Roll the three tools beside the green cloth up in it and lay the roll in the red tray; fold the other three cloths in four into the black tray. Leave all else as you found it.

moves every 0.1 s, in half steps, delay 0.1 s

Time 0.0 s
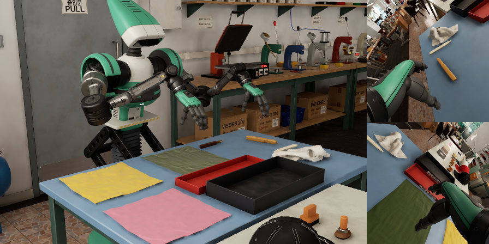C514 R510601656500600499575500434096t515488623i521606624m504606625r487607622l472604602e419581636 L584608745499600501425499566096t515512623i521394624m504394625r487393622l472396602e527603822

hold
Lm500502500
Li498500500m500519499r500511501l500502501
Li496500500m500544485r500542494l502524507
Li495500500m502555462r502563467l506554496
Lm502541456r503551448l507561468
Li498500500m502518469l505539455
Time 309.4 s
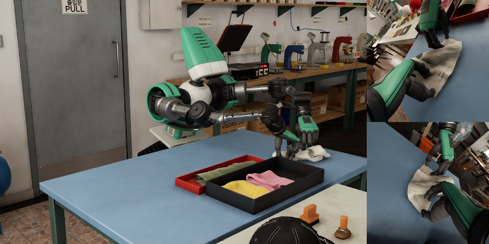C514 R599635650500600500585500553030t515524624i524570625m506570625r490540566l479539560e521598689 L628635681500600500496500600036t515479624i523428626m506428625r490459566l479461560e624587789

hold
R500502500 L500502500
R500504500 L500504500
R500506500 L500506500
R498506501 L499506503
R498508501t500499500 L499506503
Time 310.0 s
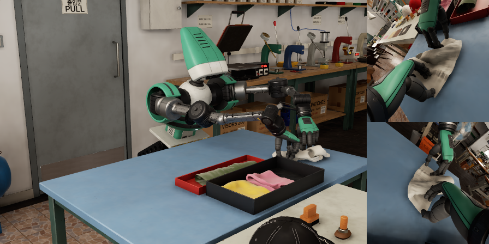C514 R599636650500600500585500553030t515524624i524570625m506570625r490540566l479539560e520599689 L627636681500600500496500600036t515479624i523428626m506428625r490459566l479461560e624587789

L500506500
Rt501499500 L500508500
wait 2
Lt500499501i500501500m500501500
R500510500t501505499i500497499m500497499r500500499l500500499 Lt501495500i500503500m500502500r500500499l500500499
Rt502511498i499494499m500495499r500500497l500500497 Lt501489498i500506499m500505499r500500497l501500497
R501508497t502515496i499492498m500493498l501500497 Lt502485497i499508498m500507498
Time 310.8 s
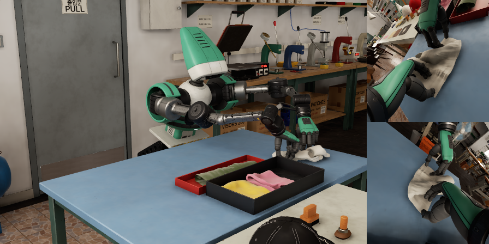C514 R599636650501600500585500553027t514526624i524568625m506568625r490540565l479539559e520600689 L627637681500600500496500600032t515477624i523430625m506429625r490459566l478461559e624587789

R501508497r500500497 L501506497t501487497i499507498m500507498r500500497l501499497
Rt501508498i500495499m500496499r500500497l501501497 Lr500500497l501500497
Rt500503500i500498500 L500504500t500500501i500502500m500502500l501500498
R497506499t500500501r500500497 Lt500504502i501500501m500500501r500500497l500500498
R499508498t499497502i500500501m500500501r500500497l500500498 L501506502t500505502m500499501l500500498
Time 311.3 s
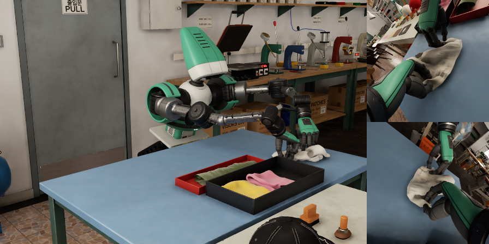C514 R600637650501600500585499553006t516540621i523560623m506561623r490540561l479540555e520600689 L627637681500600500496500600011t516463622i523438623m506437623r490460561l479461555e624588789

R499508498t499495502i500501501l500500498 Lr500499498l500499499
Rt499495502m500501501r500501498l500501498 Lt499505501m500500501
R499510498t500495502i501502501m500501501r499502500l500501500 Li500499501m500500501r500499501l500499501
Ll500500501
Rt500494502i501503501m500502501r500500502l500500502 Lt500505502i500498501m500498501r500500502l500500502
Rt500494502m500502501r500498503l500500503 Lr500502503
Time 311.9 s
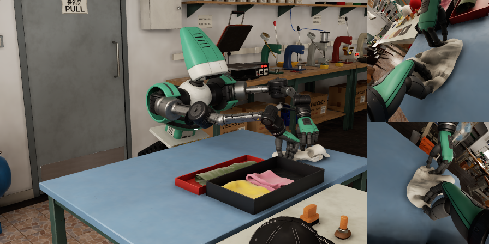C514 R600636650501600500585499553009t515537622i523561624m506561624r490541559l478541553e520599689 L627637681500600499496501600015t515467623i523437625m506436625r490459561l479460555e624588789

Rt500493502i500503501r500499506l500499503 Lr500502504l500500502
Rt500495502i500501501m500500501r500500506l501498505 Lt500503501r500501505l500501504
Rt500500501 Lt500498500i500501500m500502500r500499502
R498510496t500506498i500497499m500497499r500501499l501500500 Lt501493498i500503499m500504499r500499499l501500500
Rt501509497i500496498m500495498r500500497l501500497 Lt501491497i500505498m500505498r500500497l501500497
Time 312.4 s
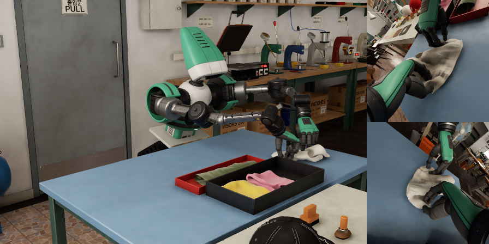C514 R599636650501600500585499553009t515537623i523561625m506561624r490540565l479539559e520599689 L627637681500600500496500600013t515465623i523437625m506437625r490460565l479461559e624588789

R499510498501500502500i499495499 Lt501490497i499505499m500505498r500500497
Rt501507498m500497499r500500497l500500498 L500506500t501493498i499504499m500504499r500500497l500500498
Ri499497500m500498500r500500497l500500498 Lr500500497l500500498
R499510498t500505499m500498500l500500498 Lt500496499i500503500m500502500l500499498
Rt500506498i500497499m500497499r500500497l500501498 L502506499t500495499m500503500r499500497l501499498
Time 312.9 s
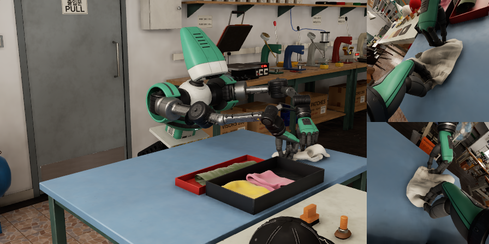C514 R600637650501600500585499553000t516543621i523557624m506557623r490540560l479539554e521599689 L627637681500600499496501600001t516458621i523442624m506442623r491460560l479460555e624588789

Rl500501498 L502508499i500504499m500503499l500499498
Ri500496499m500496499r500501497 Lt500494498i500505499m500504499r500499497l500499498
Rl500501498 Lt500493498r500499498
Li499505499l500499498
Rt500507498r499501499l500501499 Lm499504499r500499499
Lt500492497
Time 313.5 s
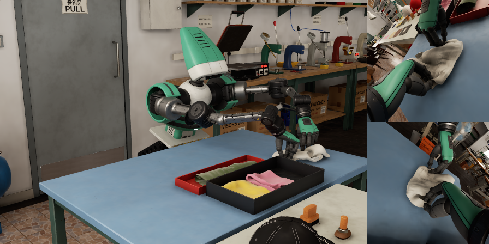C514 R600636650501600500585499553000t516544622i523557624m506557624r490541557l478541551e521599689 L627637681500600499496501600000t516458622i523443624m506444624r490459557l478458551e624588789

Rr499501499 Li499506498r500498499
Ri499496499r500502499l500501500 Lm500504498
R499510498t500507497m499496498
Lr499499500
hold
Ri500495499 L500508500
hold
R498504496499502503500m500496499 L500506500
R497498497499504503500 L500502500503500501500
R497490497501508502500t500508497 L501496502
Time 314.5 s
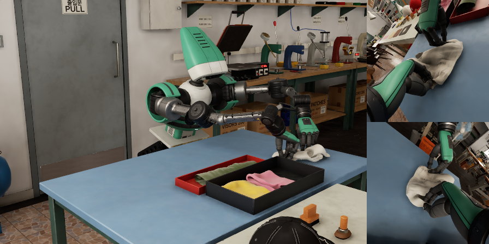C514 R599636650500600500585500552000t516543622i523557625m506556624r490543556l478542551e520600689 L627637681500600500496500600000t516458622i523443624m506444624r490457556l478458551e624588789

R497480497500510500500 L501490502
R497472499500512500500i499495498m500496498 L501482502500498500500
R496468500498514501500 L500478500
R495468498501518502500 L503476501500498500500
R495468498500520500500 L503476501502496499500
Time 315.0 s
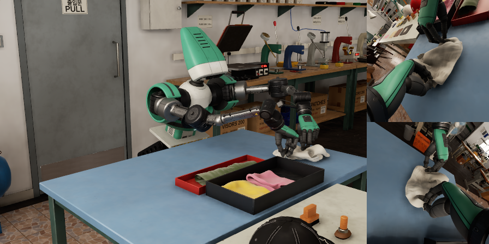C514 R599629649499600500591501542000t516543622i523556624m506556624r490543556l478542551e516603686 L628633681500600500495500600000t516458622i523443624m506444624r490457556l478458551e624586789

R495468498500520500500 L503474501
R496468500500520500500 L503472501500496500500
R496470500500520500500 L505472502500496500500
R496470500499522498500 L506472504500496500500
R495472498499522498500 L505474502500496500500
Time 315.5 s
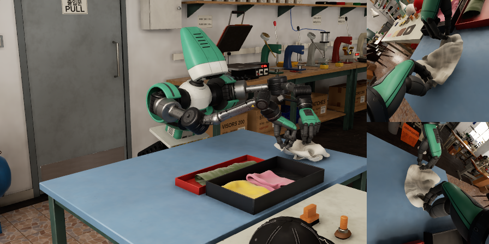C514 R598621649500600500597500524000t516543622i523556624m506556624r490543556l478542551e512605684 L629626681500600501491499600000t516458622i523443624m506444624r490457556l478458551e623583789

R495472498499520498500 L505474502497494499500
R497474499497520499500 L505474502497494499500e498482505
R497474499497520499500 L508474503497494499500
R496474500499520498500 L509472505498494496500
R496478500499520498500 L509474505498494496500
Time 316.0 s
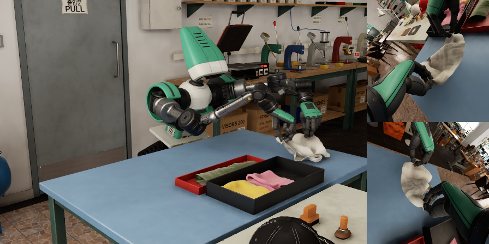C514 R597614648501600498600499506000t516543622i523556624m506556624r490543556l478542551e509605682 L631619682501600499486501599000t516458622i523443624m506444624r490457556l478458551e623580791

R496480500497520497500 L510474502497492497500
R496482500497520497500 L510474502495492498500
R496482500497520497500 L511474504495492498500
R498482501498520495500 L512474503497492497500
R498488501498518495500 L512476503497494497500
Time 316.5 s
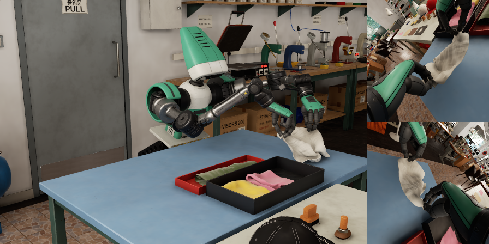C514 R596610648504600495599495488000t516543622i523556624m506556624r490543556l478542551e506607681 L634612682504600495479505598000t516458622i523443624m506444624r490457556l478458551e623577792

R498492501498516496500 L510480502497494497500
R498494501497514499500 L508484503497494497500
R498494501497512499500 L506486504497494499500
R498496501499508498500 L506490504497496499500
R498498501499506498500 L503492503
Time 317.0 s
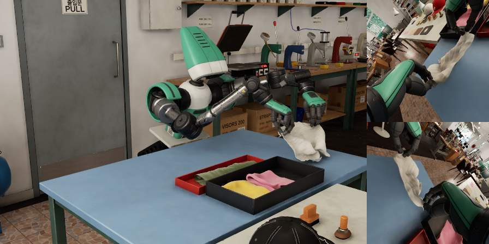C514 R596608648506600493597493476000t516543622i523556624m506556624r490543556l478542551e505609680 L636608683506600493475508596000t516458622i523443624m506444624r490457556l478458551e623576794

hold
L500498500
hold
hold
hold
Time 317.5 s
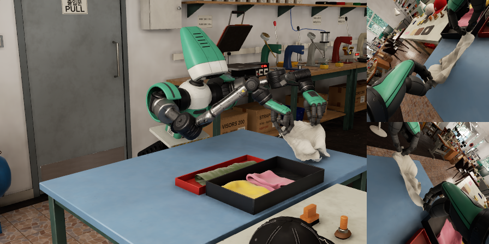C514 R596608648506600493597492475000t516543622i523556624m506556624r490543556l478542551e505609680 L637608683506600493475509596000t516458622i523443624m506444624r490457556l478458551e623576794

hold
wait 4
R500494500499502498500 L500494500499498498500
R499488498498504496500 L502488499
R501482497497508497500 L504480500497496497500
R501476497496510495500 L504476500495496498500e500486504
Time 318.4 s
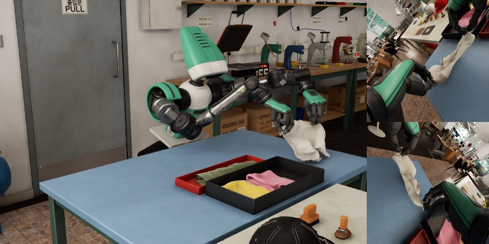C514 R596606648507599491596491473000t516543622i523556624m506556624r490543556l478542551e504608680 L637606683507599492473510596000t516458622i523443624m506444624r490457556l478458551e623575794

R504470498495510493500 L507470501494496496500e497484508
R503466497495512493500 L508466499493496494500
R504460494494514492500 L510460498490494493500
R506458493491514491500 L509460496489494494500
R507456490491514489500e498482496 L511456495488494492500
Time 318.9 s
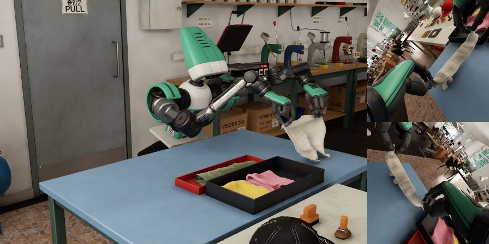C514 R597597646513598485591483463000t516543622i523556624m506556624r490543556l478542551e505605680 L640597682512598485470518594000t515458622i523443624m506444624r490457556l478458551e622572795

R508458492491512489500 L511456495490496491500
R505458491491510489500 L511456495490496491500
R508458492491510489500 L510456493488496492500
R507456490491508489500 L510456493487496490500
R508456492491508489500 L511458491487498490500e495486502
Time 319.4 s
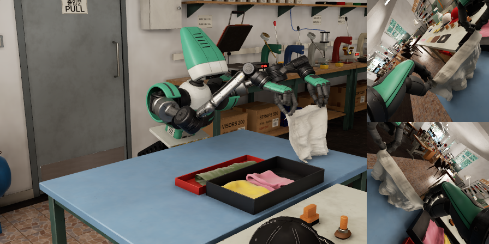C514 R599586643521595476585471457000t516543622i523556624m506556624r490543556l478542551e506601680 L643586680520595476468530590000t515458622i523443624m506444624r490457556l478458551e621569796

R509458490490506487500 L511460491487498490500e494482501
R508460488488506488500 L511458491487498490500e495486502
R510458487488506488500 L511458491486498489500e496492502
R510458489488506488500 L511460491486498489500
R511460486487506486500 L512460488486498489500
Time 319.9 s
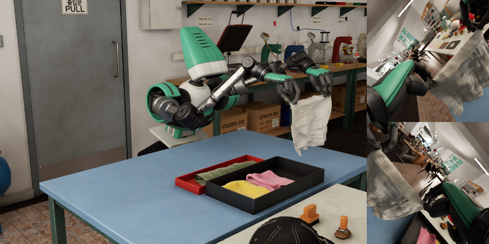C514 R602575640529589466579458455000t516543622i523556624m506556624r490543556l478542551e507598680 L646575677530589466470543585000t515457622i523443624m506444624r490457556l478458551e620566796

R511458486487506486500 L512458488484498489500
R510464487488504488500 L510462489487498490500
R509466490488502488500 L511468491487498490500t501492497
R509472490489502490500 L509472491490500491500
R508476492491502491500 L508478492490500493500
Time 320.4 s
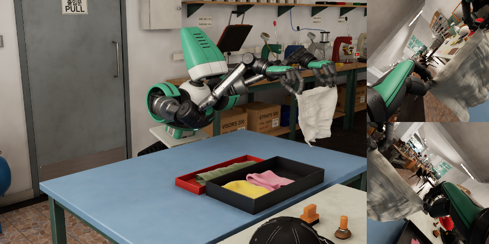C514 R605566636537582456572445458000t516543622i523557624m506556624r490543556l478542551e508596681 L650566674537582456473555579000t516457622i523443624m506444624r490457556l478458551e619565795

R506482493495500493500 L506482493493500494500
R503486497496500495500 L502488495494500496500
R501492497497500497500 L501492497
hold
hold
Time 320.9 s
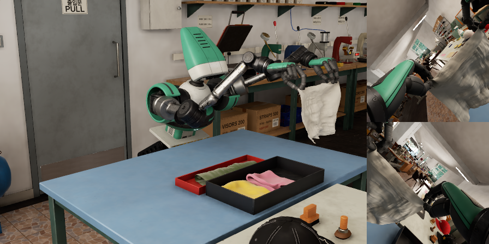C514 R606563635540579453570441460000t516543622i523557624m506556624r490543556l478542551e509596681 L651563672540579453475559577000t516457622i523443624m506444624r490457556l478458551e619565795

hold
hold
hold
hold
hold
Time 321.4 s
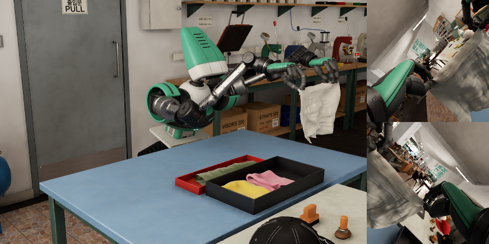C514 R606563635540579453570441460000t516543622i523557624m506556624r490543556l478542551e509596681 L651563672540579453475559577000t516457622i523443624m506444624r490457556l478458551e619565795

hold
hold
hold
hold
hold
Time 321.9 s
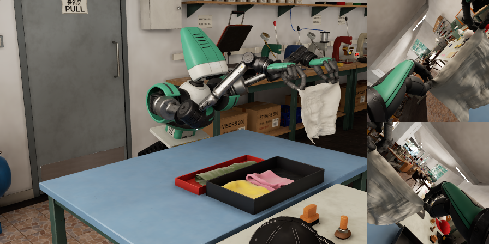C514 R606563635540579453570441460000t516543622i523557624m506556624r490543556l478542551e509596681 L651563672540579453475559577000t516457622i523443624m506444624r490457556l478458551e619565795

hold
hold
hold
hold
hold
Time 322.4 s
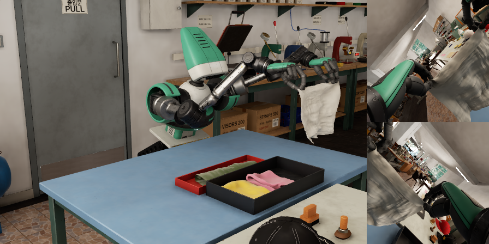C514 R606563635540579453570441460000t516543622i523557624m506556624r490543556l478542551e509596681 L651563672540579453475559577000t516457622i523443624m506444624r490457556l478458551e619565795

hold
hold
hold
hold
hold
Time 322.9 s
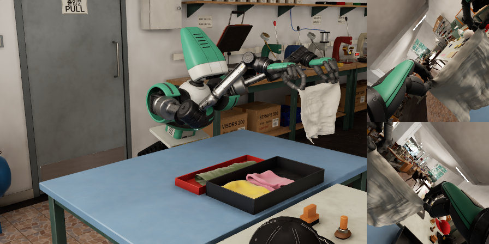C514 R606563635540579453570441460000t516543622i523557624m506556624r490543556l478542551e509596681 L651563672539579453475559577000t516457622i523443624m506444624r490457556l478458551e619565795

hold
hold
hold
hold
hold
hold
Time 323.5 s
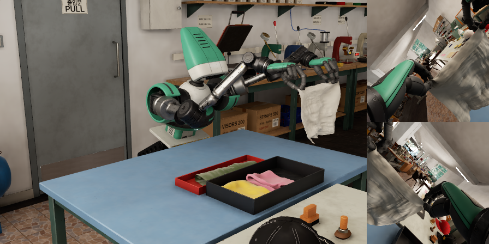C514 R606563635540579453570441460000t516543622i523557624m506556624r490543556l478542551e509596681 L651563672539579453475559577000t516457622i523443624m506444624r490457556l478458551e619565795

hold
Re486486493
R501498502e470470487
Re463460486
Re462458488
Re466456491
